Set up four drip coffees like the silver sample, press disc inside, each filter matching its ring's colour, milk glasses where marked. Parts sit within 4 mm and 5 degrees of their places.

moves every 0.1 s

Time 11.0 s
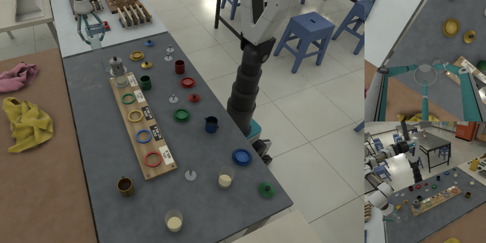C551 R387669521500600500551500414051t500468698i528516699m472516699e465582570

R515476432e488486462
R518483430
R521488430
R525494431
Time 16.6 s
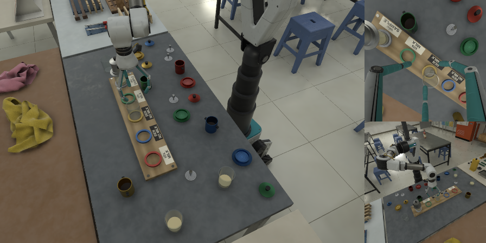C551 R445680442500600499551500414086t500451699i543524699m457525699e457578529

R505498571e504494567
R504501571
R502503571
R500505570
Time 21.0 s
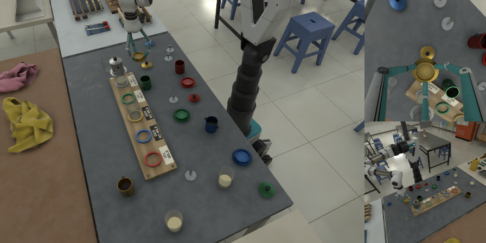C551 R441687510500600500551500414054t500467699i530517699m471517699e477591592

R515478429e468485450
R513479429e469485444
R511480428e472483442
R509481427
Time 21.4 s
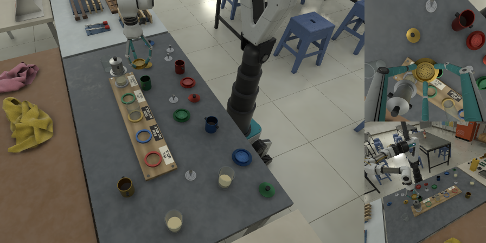C551 R445680487500600500551500414054t500467699i530517699m471517699e466586574

R507484427
R505485426
R503487427
R502489426e489493432
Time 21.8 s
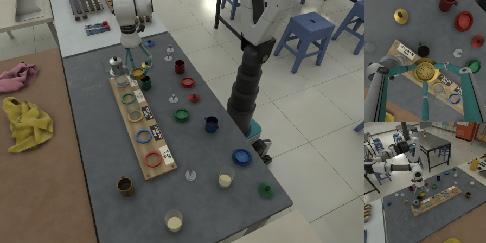C551 R446676464500600500551500414054t500467699i530517699m471517699e459582552

R500492426
R498495426
R496502429
R495508435
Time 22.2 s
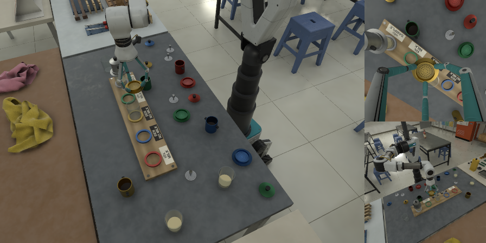C551 R445674443500600500551500414054t500467699i530517699m471517699e457582529

R496513451
R498516470
R500513486e502506485
R500509496e500504495
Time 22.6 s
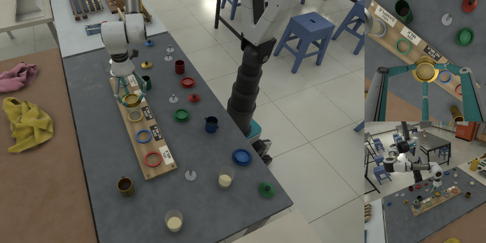C551 R443679427500600500551500414054t500467699i530517699m471517699e457586516

R501504499
hold
hold
hold
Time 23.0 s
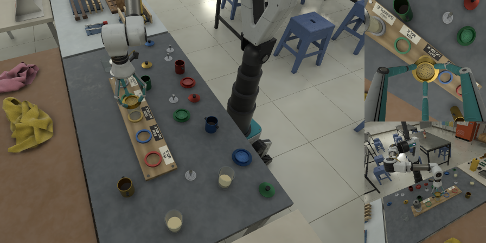C551 R443680427500600500551500414054t500467699i530517699m471517699e457586515

hold
R502502500
R502505500
R502509500
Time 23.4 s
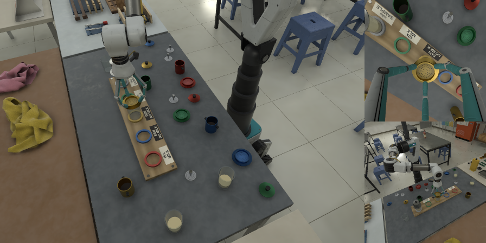C551 R443681427500600500551500414054t500467699i530517699m471517699e457586515

R502510500
R501508499
R501505499
hold
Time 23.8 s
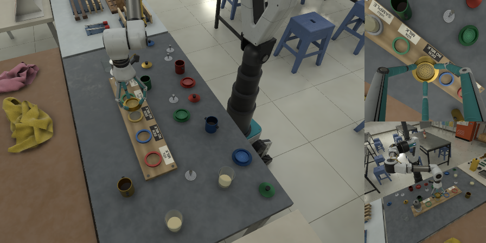C551 R443684427500600500551500414054t500467699i530517699m471517699e457588515

hold
hold
R502499500t500505499i493496499m506496499
R502500500t500502500i498499500m502499500
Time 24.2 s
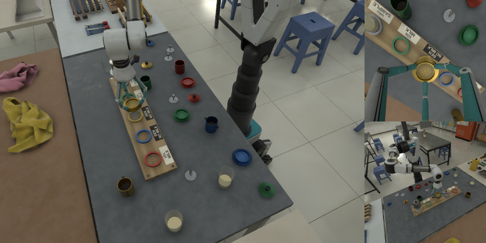C551 R443685427500600500551500414054t500467699i530517699m471517699e457588515

R501499500t500499500i501500500m499500500
Rt500499500i501500500m499501500
R501497500t500498500i502501500m499501500
R502495500t500498500i502501500m498501500
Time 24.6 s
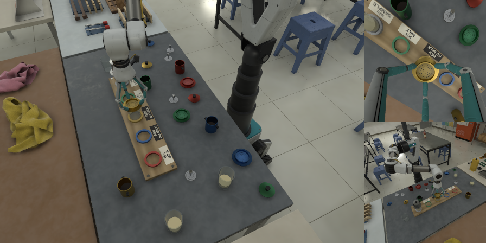C551 R443685427500600500551500414058t500465699i531518699m470518699e457588515

R502486500t500494500i505503500m495503500
R501476503t500489500i509505500m490505500
R498463513m491505500
R495455526e499475530
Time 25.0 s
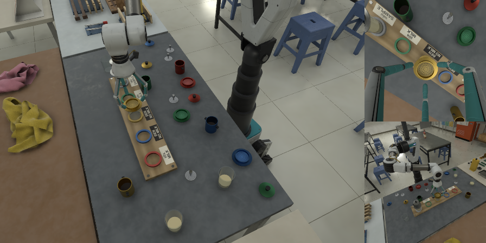C551 R443679428500600500551500414078t500454699i539523699m461522699e457585517

R491455541t500498500
R488460552
R485469559
R481476563e503491559
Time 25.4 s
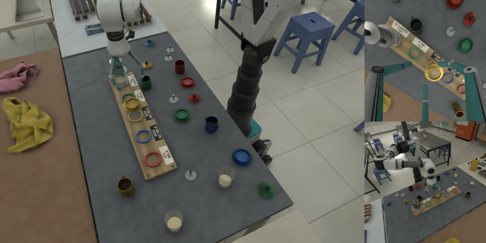C551 R439666443500600499551500414082t500453699i541523699m459524699e457578533

R478482564e505495558
R476487565e507498555
R474491564e509501553
R471495563
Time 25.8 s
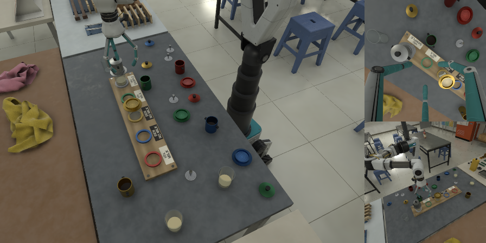C551 R431661464500600499551499414082t500453699i541523699m459524699e459577551

R469499562
R467503561
R465507559
R463511557e510511531
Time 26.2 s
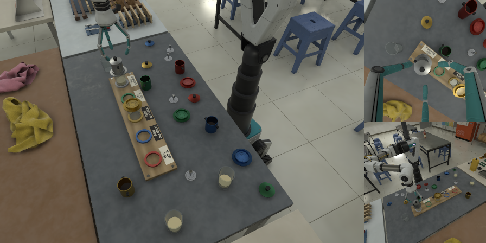C551 R421662484500600499551499414082t500453699i541523699m459524699e463580566

R461515555e508510524
R461521553e507512520
R461528549e504514513
R462535545
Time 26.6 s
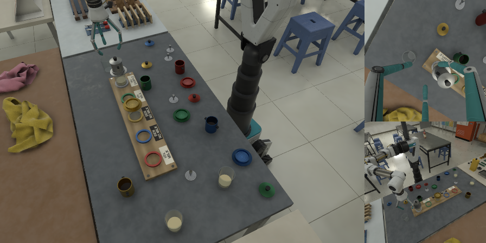C551 R408668501501600499551499414082t500453699i541523699m459524699e466584573

R467542537
R474547529
R484543518
R492535509
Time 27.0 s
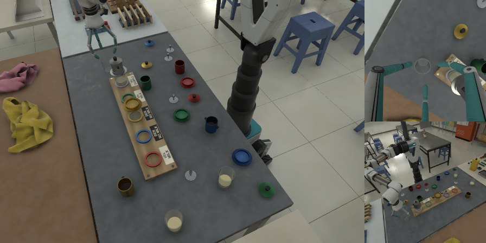C551 R398683512501600500551499414082t500453699i541523699m459524699e465590573

R498520503
hold
R502502500
hold
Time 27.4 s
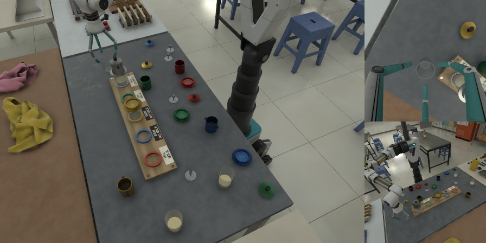C551 R397688513500600500551500414082t500453699i541523699m459524699e465592572

hold
hold
R502510499t500506500i495497500m505497500e499502497
R502521499t500511500i490495500m510494500
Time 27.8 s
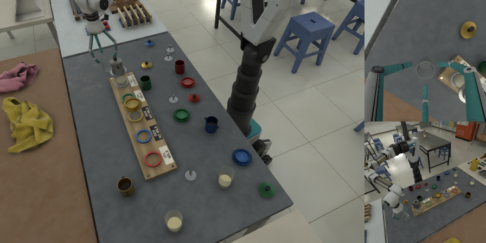C551 R397689513500600500551500414079t500454699i540523699m460523699e465592572

R502526499t500512500i490494500m510494500
R502522500t500512500i490494500m510494500
R501512500t500506500i495497500m505497500
R502505500t500503499i495497499m505497499
